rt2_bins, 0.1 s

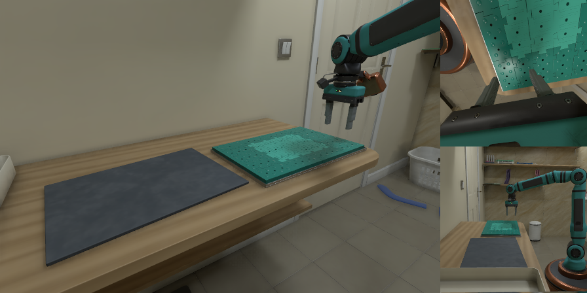R 581 -236 99, 0 0 -100, 100 -5 0, 65. Camera 177 508 316, 77 -52 -36, -57 -82 -2

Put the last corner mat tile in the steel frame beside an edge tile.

0 143 141 142 128 128 128 105
